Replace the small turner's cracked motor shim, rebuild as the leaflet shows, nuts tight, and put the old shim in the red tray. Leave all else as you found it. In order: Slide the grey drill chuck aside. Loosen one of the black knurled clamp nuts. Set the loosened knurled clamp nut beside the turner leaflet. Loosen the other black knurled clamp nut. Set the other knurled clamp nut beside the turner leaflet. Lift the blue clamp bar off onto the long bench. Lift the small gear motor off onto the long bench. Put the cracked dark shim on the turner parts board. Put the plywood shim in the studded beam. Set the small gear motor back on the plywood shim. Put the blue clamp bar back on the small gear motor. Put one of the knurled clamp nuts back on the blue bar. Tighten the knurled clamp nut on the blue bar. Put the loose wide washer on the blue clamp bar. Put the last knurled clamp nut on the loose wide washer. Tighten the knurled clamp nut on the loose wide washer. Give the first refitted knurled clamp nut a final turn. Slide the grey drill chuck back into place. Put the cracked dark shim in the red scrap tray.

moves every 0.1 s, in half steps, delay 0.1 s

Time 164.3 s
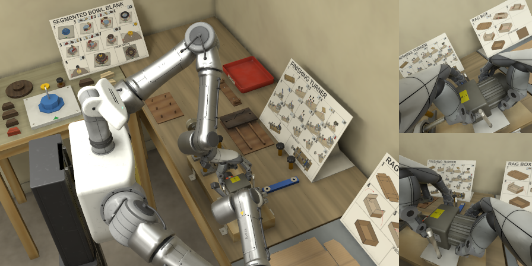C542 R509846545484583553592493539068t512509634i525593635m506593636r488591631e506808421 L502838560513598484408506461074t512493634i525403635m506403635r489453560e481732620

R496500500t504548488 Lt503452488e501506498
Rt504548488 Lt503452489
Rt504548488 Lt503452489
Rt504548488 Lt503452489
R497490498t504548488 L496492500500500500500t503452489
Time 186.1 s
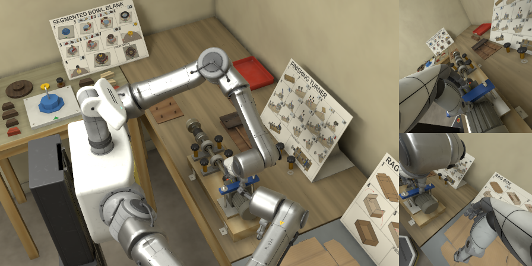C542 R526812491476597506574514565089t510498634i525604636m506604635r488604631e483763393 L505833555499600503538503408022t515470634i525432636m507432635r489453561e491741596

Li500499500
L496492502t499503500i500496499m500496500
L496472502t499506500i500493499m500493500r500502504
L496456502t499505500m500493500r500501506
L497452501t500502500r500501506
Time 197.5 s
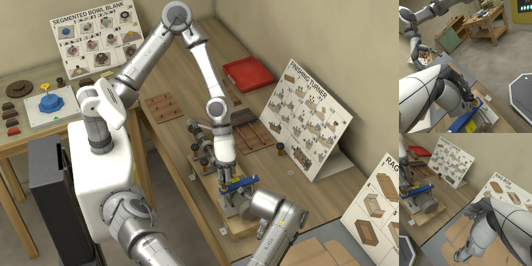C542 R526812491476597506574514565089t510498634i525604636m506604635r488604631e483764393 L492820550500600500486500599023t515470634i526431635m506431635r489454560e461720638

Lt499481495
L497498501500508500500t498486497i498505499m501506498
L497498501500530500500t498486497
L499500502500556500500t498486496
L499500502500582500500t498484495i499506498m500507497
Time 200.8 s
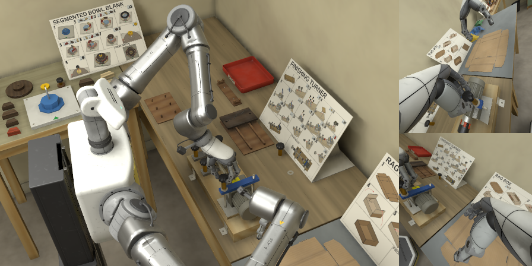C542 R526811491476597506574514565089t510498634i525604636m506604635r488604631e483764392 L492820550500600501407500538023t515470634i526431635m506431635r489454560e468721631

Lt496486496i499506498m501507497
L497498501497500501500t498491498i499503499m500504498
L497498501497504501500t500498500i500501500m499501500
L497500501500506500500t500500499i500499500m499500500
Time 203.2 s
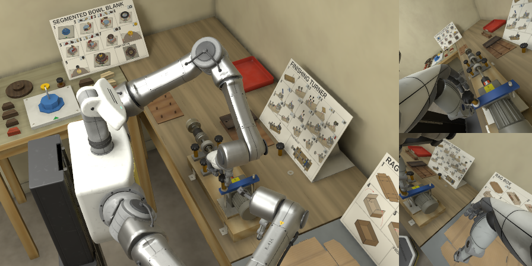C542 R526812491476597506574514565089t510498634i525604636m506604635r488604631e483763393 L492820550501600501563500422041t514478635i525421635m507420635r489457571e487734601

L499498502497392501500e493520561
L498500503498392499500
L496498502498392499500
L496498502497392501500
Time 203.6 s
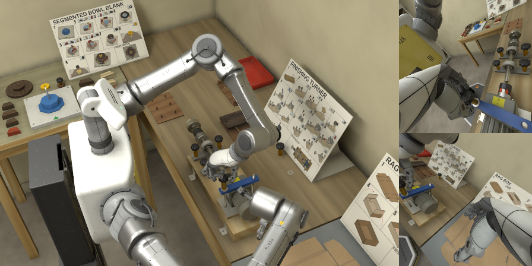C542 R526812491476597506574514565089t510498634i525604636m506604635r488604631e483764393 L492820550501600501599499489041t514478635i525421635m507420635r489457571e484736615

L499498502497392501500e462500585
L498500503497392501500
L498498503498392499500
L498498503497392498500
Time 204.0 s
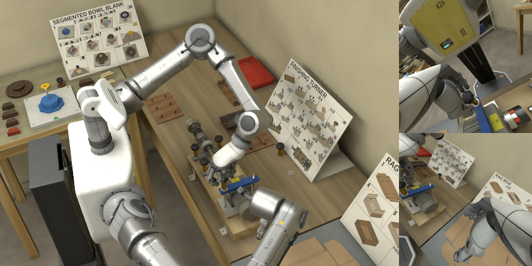C542 R526812491476597506574514565089t510498634i525604636m506604635r488604631e483764393 L492820550500600502572499569041t514478635i525421635m507420635r489457571e476734631

L497496501497392498500
L497496501497408498500t501496499i500501500m500502500
L497496501497446498500t501494499i500504500m500505500
L499498502498478499500t501495500
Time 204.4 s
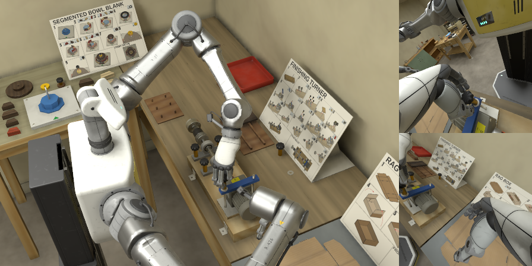C542 R526811491476597506574514565089t510498634i525604636m506604635r488604631e483764392 L492820550500600501521499598038t514476634i525421635m507422635r489457571e466728640

Li500504500m500505500
Lt500502500i500504500m500505500
L496498502498504499500m500505500
L496498502498516499500i500504500m500505500
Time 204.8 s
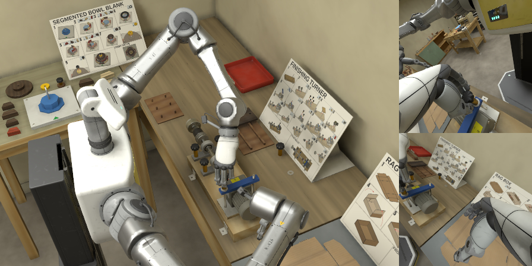C542 R526812491476597506574514565089t510498634i525604636m506604635r488604631e483764393 L492820550500600501517499599030t515474634i525427635m507428635r489457571e465728640

L496498502498536499500i500504500m500505500e521522492
L497500501500558500500i500504500m500499500
L497500501502582501500t500497500i501500500m500501499
L499500502502600501500t501492499i500502499m500504498r500499498
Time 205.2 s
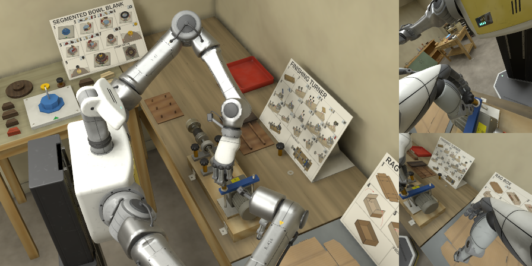C542 R526812491476597506574514565089t510498634i525604636m506604635r488604631e483763392 L492820549500600500547500588029t514475634i525430635m507430635r489457571e472733636

L499500502500606500500t501485497i499506498m500508497r500500497e560524424
L496500502500608500500t501482495i498509497m499510496r500500497
L496500502503608499500t501484495r500500497
L496500502503608499500t501483495i499510497m500511496r500500497
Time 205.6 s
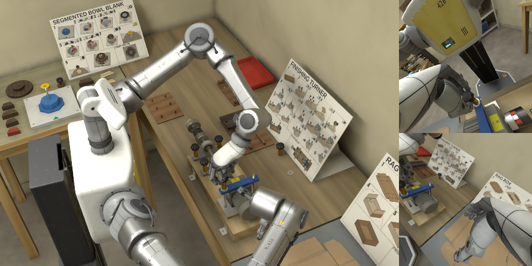C542 R526812491476597506574514565089t510498634i525604636m506604635r488604631e483763393 L492820549500600499595500531023t515470633i525430635m506432635r489457568e482737621

L497498501503608499500t501483496i499510498r500500497
L497498501503608499500t501483496m500510497r500499497e523490416
L499500502502606497500t501483495r500499497
L499500502502606497500t501483495r500499497
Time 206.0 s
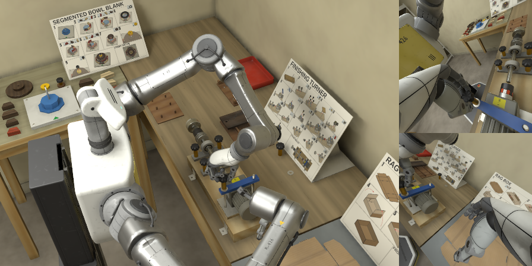C542 R526812491476597506574514565089t510498634i525604636m506604635r488604631e483764393 L492820550499600499589500455023t515470634i526430635m506432635r489456564e487736605

L499500502501608498500t500483495m500510496r500499497e502476443
L499500502501608498500t500483495
L499500502502608497500t500483495r500499499
L498500499502608497500t500483495r500499499
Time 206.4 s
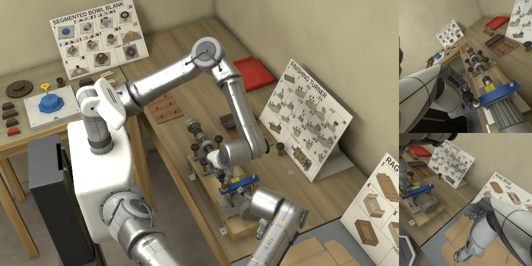C542 R526812491476597506574514565089t510498634i525604636m506604635r488604631e483763393 L492820550499600500523500403023t515470634i526430635m506432635r489454561e487731597

L498500499501608498500t500483495e485470493
L500500500498608499500t500483495
L498500499498608499500t500483495
L498500499498608499500t500483495e478474540
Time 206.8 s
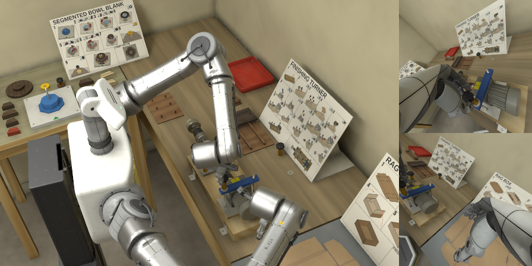C542 R526811491476597506574514565089t510498634i525604636m506604635r488604631e483764393 L492820550499600500448500415023t515470634i526430635m506432635r489454560e483725599

L498500499498608499500t500483495
L498500499498606499500t500483495
L497500498498606499500t500483495
L497500498498608499500t500483495e455502608
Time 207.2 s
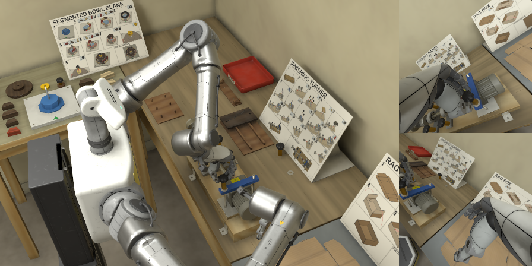C542 R526812491476597506574514565089t510498634i525604636m506604635r488604631e483764393 L492820550500600501403500476023t515470634i526431635m506432635r489454560e477722614

L496500500498608499500t500483495
L496498500498592499500t500483495
L496498500498550499500t499483495
L496498500497516501500t499483495
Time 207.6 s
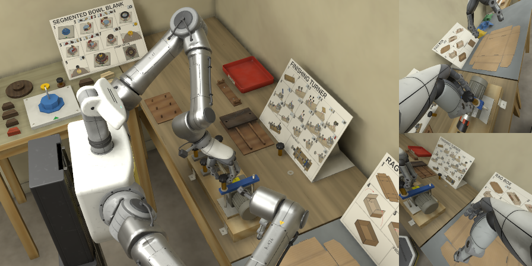C542 R526812491476597506574514565089t510498634i525604636m506604635r488604631e483764392 L492820550501600501406500535023t515471634i526431635m506432635r489454560e468723632

Lt499483495
Lt499483495
L497498501500500500500t499483495i499508497
Lt499483495
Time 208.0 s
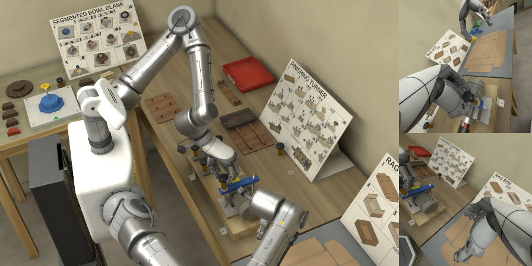C542 R526812491476597506574514565089t510498634i525604636m506604635r488604631e483763392 L492820550500600500408500538023t515471634i526431635m506432635r489454560e468723633

Lt499483495
Lt499483495
L497498501500500500500t499483495
Lt499483495
Lt499483495
Lt499483495
Lt499483495
Lt499483495
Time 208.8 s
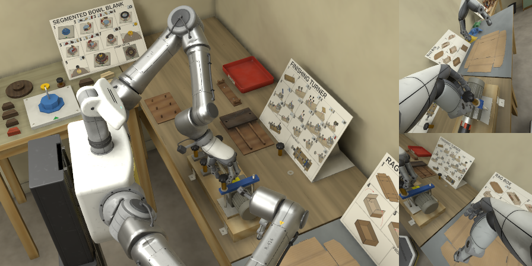C542 R526812491476597506574514565089t510498634i525604636m506604635r488604631e483764393 L492820550500600500408500538023t515471634i526431635m506432635r489454560e468723633

Lt499483495
Lt499483495
Lt499484496i498507498m500508497
L496498500500502500500t499493498i499503499m500504498
L496498500500504500500t500501500i501500500m500499500
L496500500500504500500i501500500
L496500500500504500500i500499500
L496498500500498500500t500501500m500499500
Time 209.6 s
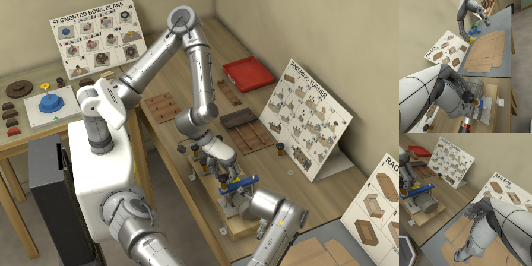C542 R526812491476597506574514565089t510498634i525604636m506604635r488604631e483763393 L492820550500600501409500541027t515473634i526429635m506431635r489454560e468723634

L496498500498488499500t500502500i500498500m500498500
L496500500498472499500t499505500i500494500m500493500r500501502
L496500502500454500500t499505500i500493500m501489499r500501505
L497500501502430501500m501491500r500501506e542494427
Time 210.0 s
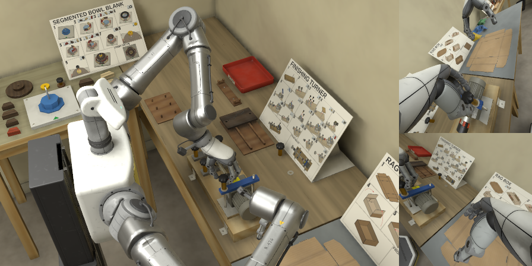C542 R526812491476597506574514565089t510498634i525604636m506604635r488604631e483764392 L492820550500600500401500516039t514477634i526423635m507421635r489455564e471724629

L497500501500408500500t500501500i499497500m500497500r500501506
L498498499500396500500r500501505e547498388
L497500501502392501500m500501500r500501504
L496500502503392499500r500501503
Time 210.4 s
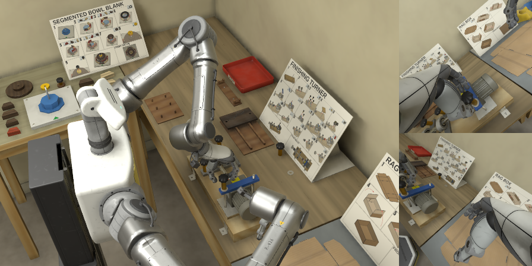C542 R526812490476597506574514565089t510498634i525604636m506604635r488604631e483764393 L492820549499600499416499445041t514478634i525421635m507420635r489456570e480723610

L496500502503392499500e532520426
L496498502503392499500
L498498503502392501500
L499500502502392501500e521532478
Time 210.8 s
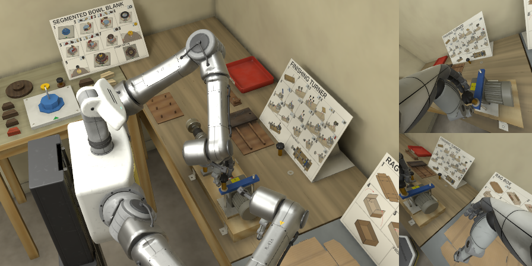C542 R526812491476597506574514565089t510498634i525604636m506604635r488604631e483764393 L492820549500600499469499405041t514478634i525421635m507420635r489457571e485728598

L498500503502392501500
L496500502502392501500
L496500502500392500500
L498500503499392502500e506528532
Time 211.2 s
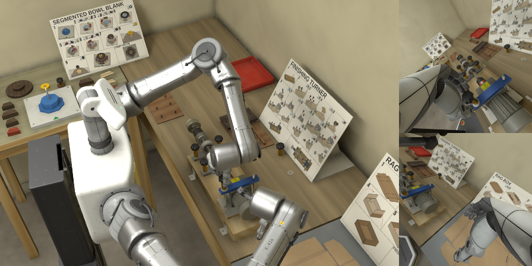C542 R526812491476597506574514565089t510498634i525604636m506604635r488604631e483764393 L492820549501600500545500411041t514478634i525421635m507420635r489457571e488734599

L499498502497392501500
L499498502498392499500
L498500503500392500500
L497500505499392502500
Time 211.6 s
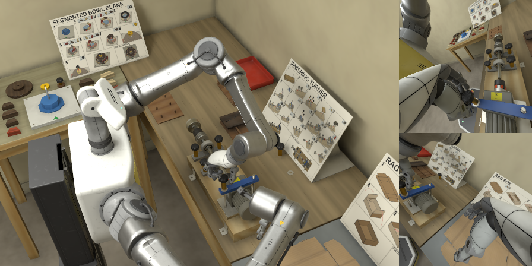C542 R526812491476597506574514565089t510498634i525604636m506604635r488604631e483763393 L492820549501600501595500468041t514478634i525421635m507420635r489457571e487738609

L498498503497392501500e474508580
L498498503497392501500
L496498502497392501500
L496500502497392501500
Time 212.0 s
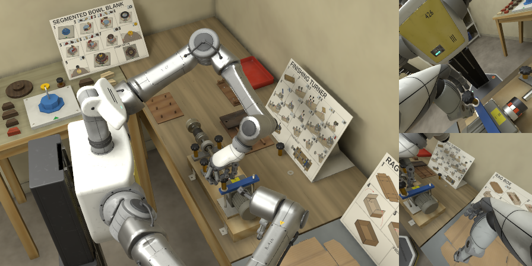C542 R526812491476597506574514565089t510498634i525604636m506604635r488604631e483763393 L492820549500600501590500544041t514478634i525421635m507420635r489457571e480738626

L498498503498392499500
L498498503498392499500e438470567
L496498502497394498500
L496496502497422498500t500497500i500503500m500504500
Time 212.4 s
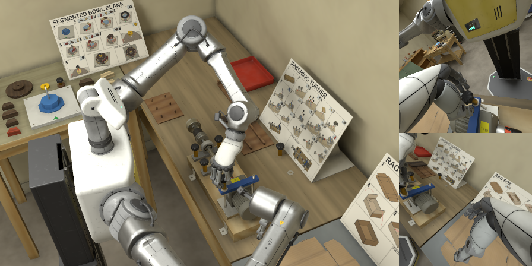C542 R526812491476597506574514565089t510498634i525604636m506604635r488604631e483764392 L492821550500600501534499594041t514478634i525421635m507420635r489457571e469732639

L496496502497462498500t501496500i500504500
L497498501498488499500i500504500m500505500
L499500502t500497500i500504500m500504500
Lt500497500i500504500m500504500
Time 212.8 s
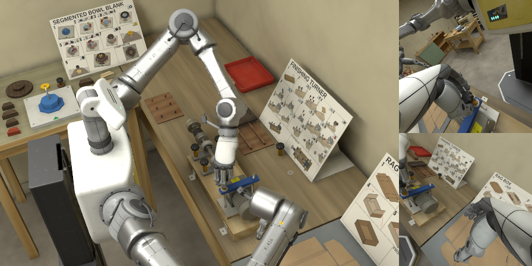C542 R526812491476597506574514565089t510498634i525604636m506604635r488604631e483764393 L492820550500600500517500599031t515473634i525426635m507427635r489457571e466730641

L496498502498506499500i500504500m500504500
L496498502500524500500t500497500i500504500m500504500
L497498501500544500500t500497500i500504500m500505500
L497500501500570500500t500499500i500501500m500501500
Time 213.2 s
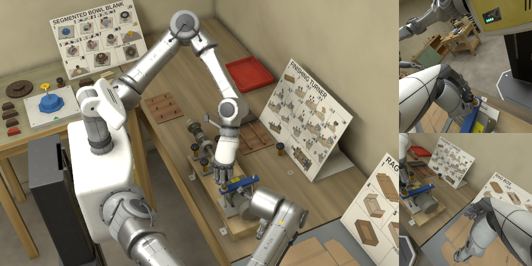C542 R526811491476597506574514565089t510498634i525604636m506604635r488604631e483764393 L492820550500600500533500595026t515472634i526429636m507430636r489457571e468733641

L497500501500592500500t500492498i499503499m500503498r500500498
L497500501500604500500t501484496i499507498m500506497r500500497
L497500501502608501500t501481494i499509497m500509496r500500497e561520420
L497500501503608499500t501483495r500500497
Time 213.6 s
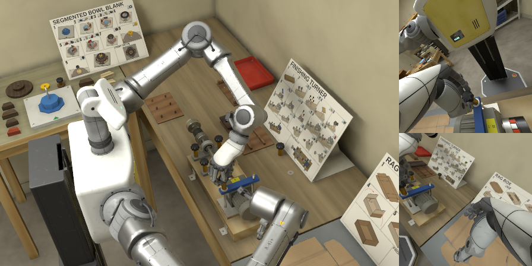C542 R526812491476597506574515565089t510498634i525604636m506604635r488604631e483764393 L492820550500600499586500550023t515469633i525430635m507431635r489457568e479739629

L496500500503608499500t501482495i499511497m499510497r500500497
L497498501503608499500t501483495r500500497
L497498501503608499500t501482495r500499497e530494413
L497500501503608499500t501482495r500499497
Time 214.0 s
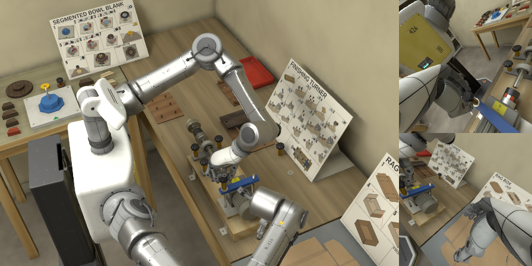C542 R526812491476597506574514565089t510498634i525604636m506604635r488604631e483763393 L492820550500600499594500466023t515470634i526430635m506432635r489456564e487740612

L497500501503608499500t501482495r500499497
L497500501501608498500t501482495m500508497e506478436
L497500501501608498500t501482495r500499498
L497500501501608498500t501482495
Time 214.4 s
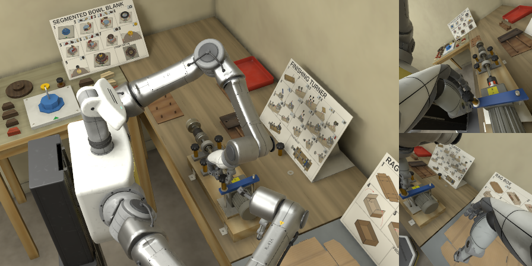C542 R526812491476597506574514565089t510498634i525604636m506604635r488604631e483764393 L492820550499600499551500414023t515470634i526430635m506432635r489455561e488735600

L497500501501608498500t501482495r500498499
L497500501501608498500t501482495e488468485
L497498501501608498500t501482495
L497500501499608497500t501482495
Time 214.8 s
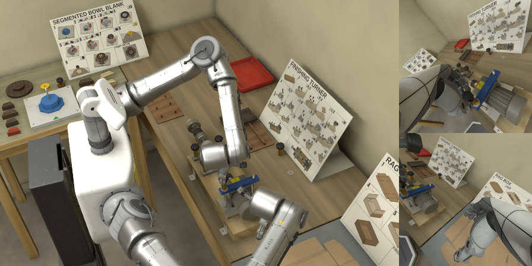C542 R526812491476597506574514565089t510498634i525604636m506604635r488604631e483764393 L492820550499600500476500403023t515470634i526430635m506432635r489453560e486729598

L497500501499606497500t501482495
L497498501498606499500t501482495e475474548
L497500501500608500500t501482495
L497500501500608500500t501482495
